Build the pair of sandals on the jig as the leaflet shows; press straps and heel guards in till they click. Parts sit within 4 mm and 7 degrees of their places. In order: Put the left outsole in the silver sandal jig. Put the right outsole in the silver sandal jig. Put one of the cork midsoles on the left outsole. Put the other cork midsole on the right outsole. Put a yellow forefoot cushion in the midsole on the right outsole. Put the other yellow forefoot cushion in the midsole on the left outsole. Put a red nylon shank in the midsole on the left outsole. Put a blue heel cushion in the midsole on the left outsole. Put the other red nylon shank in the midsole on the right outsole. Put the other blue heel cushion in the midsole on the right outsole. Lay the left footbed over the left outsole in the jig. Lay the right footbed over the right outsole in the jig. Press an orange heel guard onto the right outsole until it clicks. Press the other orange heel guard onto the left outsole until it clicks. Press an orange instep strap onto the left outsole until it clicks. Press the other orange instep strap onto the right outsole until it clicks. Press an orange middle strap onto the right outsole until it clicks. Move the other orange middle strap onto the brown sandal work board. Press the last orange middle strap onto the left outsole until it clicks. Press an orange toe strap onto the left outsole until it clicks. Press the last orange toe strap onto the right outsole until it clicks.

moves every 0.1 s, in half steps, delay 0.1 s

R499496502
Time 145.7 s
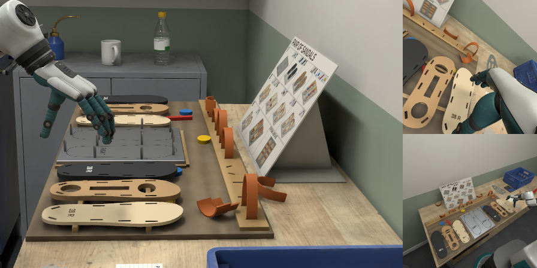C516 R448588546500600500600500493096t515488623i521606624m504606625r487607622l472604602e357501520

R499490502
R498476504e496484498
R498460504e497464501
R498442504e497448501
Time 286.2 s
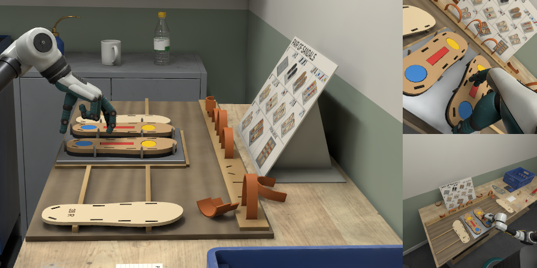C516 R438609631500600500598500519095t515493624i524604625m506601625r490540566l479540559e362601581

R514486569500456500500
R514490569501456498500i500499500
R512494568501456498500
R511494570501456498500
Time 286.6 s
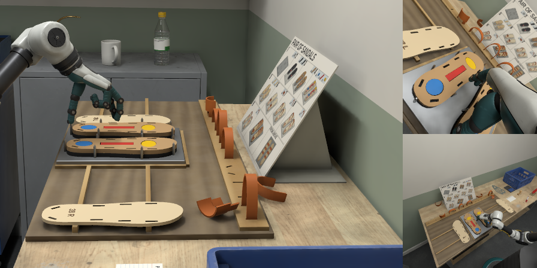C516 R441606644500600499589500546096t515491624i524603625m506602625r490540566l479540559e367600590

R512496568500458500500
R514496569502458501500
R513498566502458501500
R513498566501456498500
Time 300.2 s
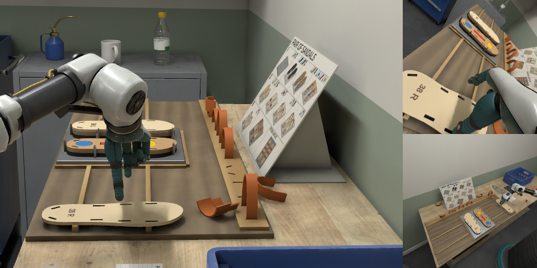C516 R468609540504600502496498600094t515491624i524598627m506603625r490540566l479539560e410566463

R472500480497496507500
R476500482497496505500
R485498490
hold
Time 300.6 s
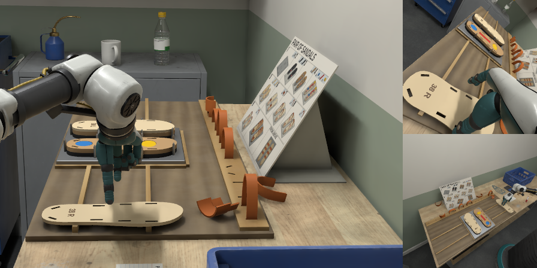C516 R464610536501600500493500600094t515491624i524598627m506603625r490540566l479539560e410562458

hold
hold
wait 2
R498520499499502502500
R500540500
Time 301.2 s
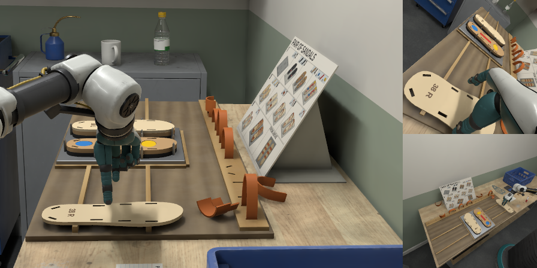C516 R463610536501600500493500600094t515491624i524598627m506603625r490540566l479539560e410560457

R500550500
R499544502
R497536501500500500500
R497528501
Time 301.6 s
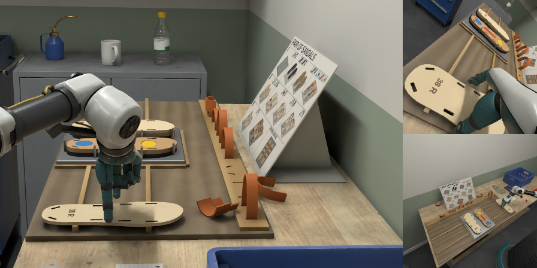C516 R464619536500600500494500600094t515491624i524598627m506603625r490540566l479539560e407567461

R497514501
hold
hold
Rt500506500i500500499m500494500
Rt500512500i500494499m500488500
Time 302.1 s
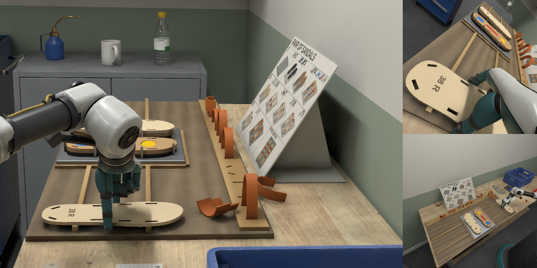C516 R463622536499600500494500600094t515491624i524598627m506603625r490540566l479539560e406570462

Rt500512500m500488500
Rt500503501i500503499m500499500
Rt500516503i500501501m500494501r500501498l500501498
Rt501529502i499493503m500487500r500500497l501500497
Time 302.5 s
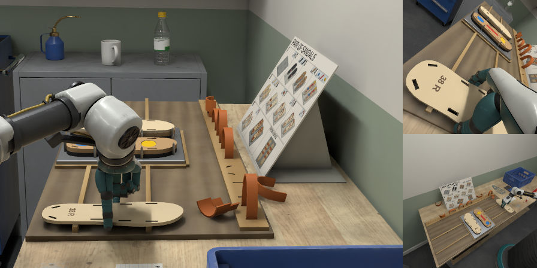C516 R463622536499600500494500600084t515497624i524595626m506596625r490540566l479539560e406570462

Rt501532500i499488502m500483499l501500497
Ri499488502m500481499r500500497l501500497
Rt500529499r500500497
Rm500481499r500500497l500500498
